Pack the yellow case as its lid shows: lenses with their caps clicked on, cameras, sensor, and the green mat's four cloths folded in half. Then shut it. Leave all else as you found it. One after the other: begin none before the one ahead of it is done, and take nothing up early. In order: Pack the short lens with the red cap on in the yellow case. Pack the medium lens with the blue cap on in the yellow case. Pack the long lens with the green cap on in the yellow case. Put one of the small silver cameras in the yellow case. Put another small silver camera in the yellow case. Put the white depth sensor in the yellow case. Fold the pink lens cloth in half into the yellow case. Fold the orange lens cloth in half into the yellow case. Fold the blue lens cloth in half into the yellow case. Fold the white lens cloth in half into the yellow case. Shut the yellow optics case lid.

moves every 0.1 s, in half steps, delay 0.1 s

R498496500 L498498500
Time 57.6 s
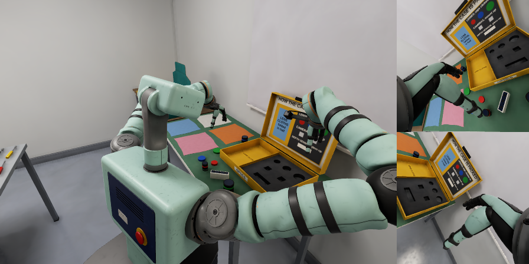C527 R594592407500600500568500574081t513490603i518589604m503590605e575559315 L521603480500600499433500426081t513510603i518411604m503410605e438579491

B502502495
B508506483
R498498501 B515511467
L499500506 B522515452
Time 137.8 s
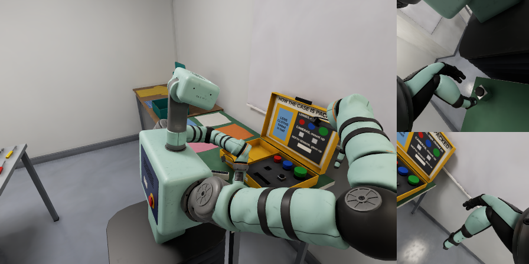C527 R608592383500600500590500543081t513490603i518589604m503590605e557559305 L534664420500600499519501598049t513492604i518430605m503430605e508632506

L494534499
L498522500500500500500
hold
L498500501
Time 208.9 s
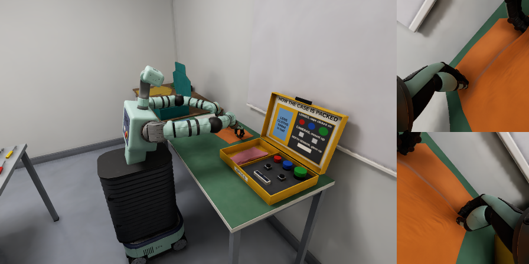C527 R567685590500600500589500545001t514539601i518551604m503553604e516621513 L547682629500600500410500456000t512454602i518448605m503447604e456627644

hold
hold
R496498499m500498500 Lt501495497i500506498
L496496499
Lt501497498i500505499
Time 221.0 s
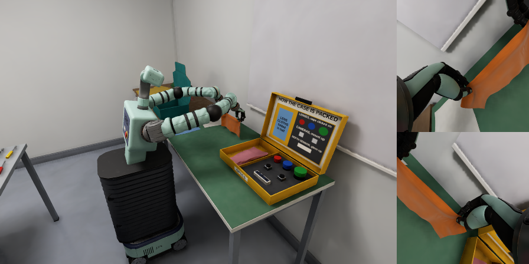C527 R567652590500600500589500545000t513539602i518551604m503549604e515602511 L547652630500600500410500456000t515468604i518454605m504462605e455612645

R481498502500506500500 L494496509500506498500
R474496504500508500500 L491498512500508498500
R466496504500512500500 L488498516500512500500
R459498507500516500500 L489498518500514500500
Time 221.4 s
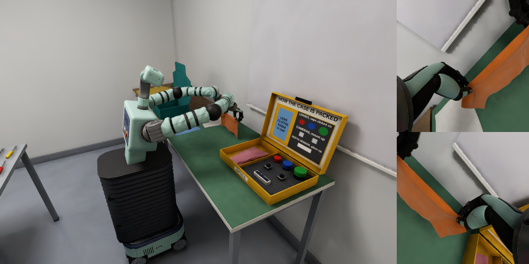C527 R562652591500600500592500539000t513539602i518551604m503548604e514600511 L546652633500600500407500463000t515468604i518454605m504462605e453613648

R453498509500518500500 L489498520500516500500
R448498510500518500500 L487498521500518500500
R443498513498520500500 L487498521500520500500
R441498514498522500500 L486498523500522500500
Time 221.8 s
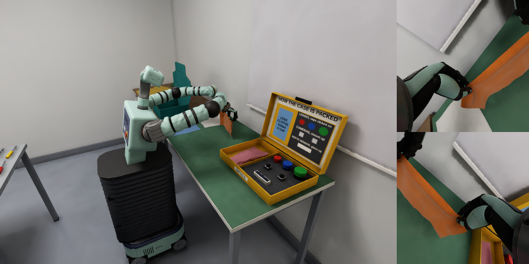C527 R552652593501600500596499527000t513539602i518551604m503548604e513597513 L544652637500600500404500474000t515468604i518454605m504462605e450614651

R438500518500522500500 L486498523500524500500
R436500519500524502500 L487498521500524500500
R433498521500524502500 L487500519500524500500
R433498523500524500500 L486500517500524500500
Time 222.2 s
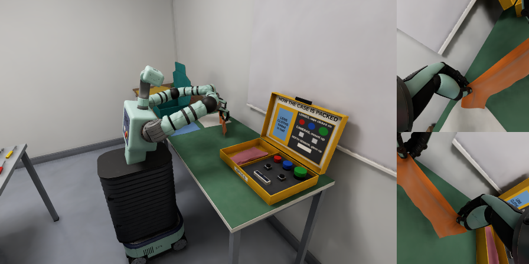C527 R539652598500600500600500509000t513539602i518551604m503548604e510594520 L542653642500600500400500491000t515468604i518454605m504462605e446616655

R434498525500524500500e474500555 L486498517500522500500
R436498526498524501500e472506555 L486498515500522500500
R438498526498522501500 L487498511500522500500
R440500527500522500500 L486498509500522500500
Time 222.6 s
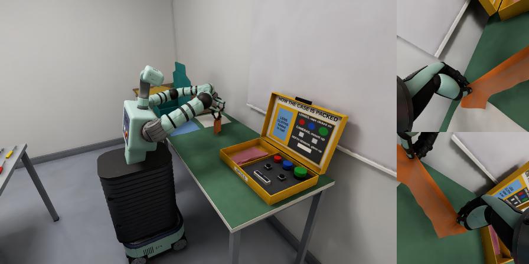C527 R525652604500600499600500491000t513539602i518551604m503548604e504592531 L539653646500600500400500509000t515468604i518454605m504462605e444619658

R444502526500522500500 L486500507500522500500
R449498525500520500500 L486498507500520500500
R454498522500516500500 L486498505500516500500
R460498519500514500500 L489496502500514500500
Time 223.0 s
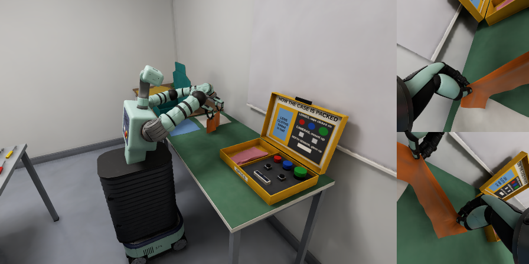C527 R513653610500600499597500475000t514539602i518551604m503548604e496592542 L536654648501600500403501525000t515468604i518454605m504462605e442620659

R468498515500512500500 L490496500502514500500
R472498512502510500500 L492498498502512500500
R482496508502508500500 L494498499500506502500
R489496503500504500500 L496496499500504502500
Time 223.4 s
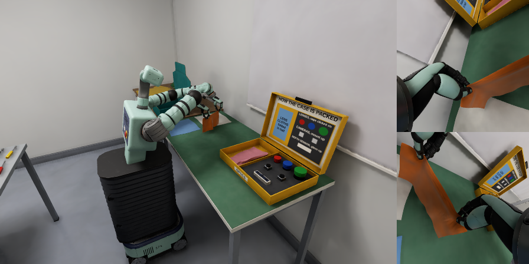C527 R507653614500600500594500467000t514539602i518551604m503548604e490593549 L535654649500600500406500534000t515468604i518454605m504462605e441621660

R494496501 L497496497500502500500
hold
L499496498
hold
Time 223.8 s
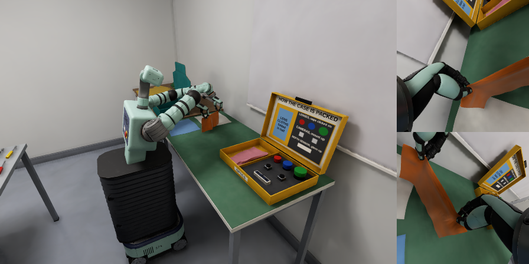C527 R506653615500600499594500466000t514539602i518551604m503548604e488593550 L534654649500600500406500535000t515468604i518454605m504462605e441621660

R499498496
hold
Re506514501
Re515528497
Re519538496
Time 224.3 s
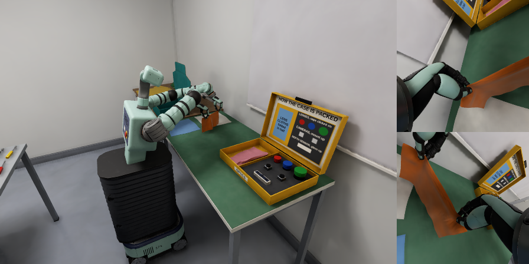C527 R506653615500600499594500466000t514539602i518551604m503548604e490596550 L534654649500600500406500535000t515468604i518454605m504462605e441622660

Re516540500
Re512536501
hold
hold
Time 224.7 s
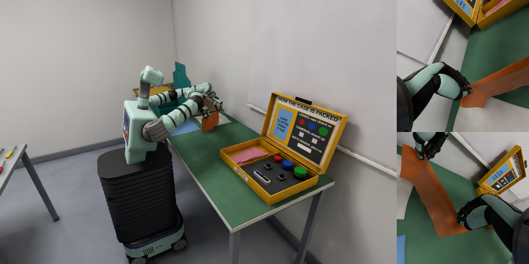C527 R506653615500600499594500466000t514539602i518551604m503548604e493601549 L534654649500600500406500535000t515468604i518454605m504462605e441622660

hold
B501498497
B502492487
B504484472
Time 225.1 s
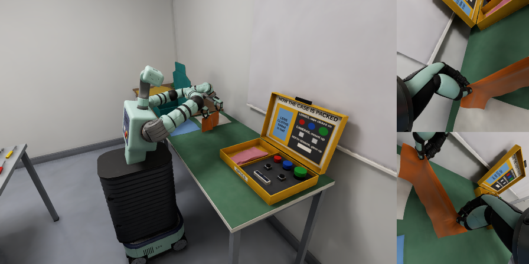C527 R507653614500600499594500465000t514539602i518551604m503548604e493601549 L535654648500600499407500535000t515468604i518454605m504462605e442622660

B507475457
B509468444
B509462436
B510460432
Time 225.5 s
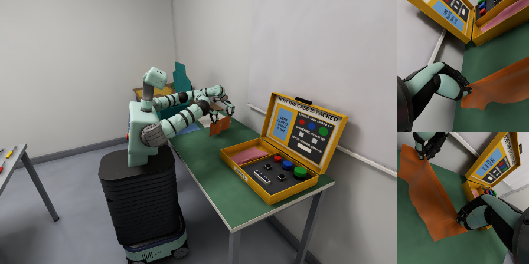C527 R525654587500600499588500452000t514539602i518551604m503548604e501601528 L558654616500600500413500548000t515468604i518454605m504462605e463622644

B510460431
B509462434
B508466442
B507472453
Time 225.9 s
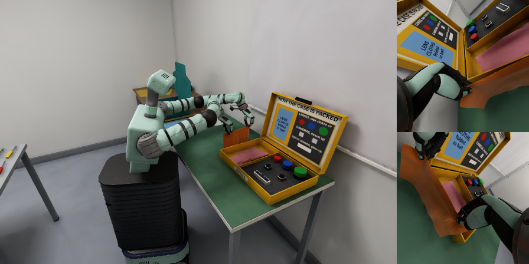C527 R542653545500600500576500435000t514539602i518551604m503548604e507601493 L581654567500600500424500565000t515468604i518454605m504462605e494622614

B505480467
B503490482
hold
hold
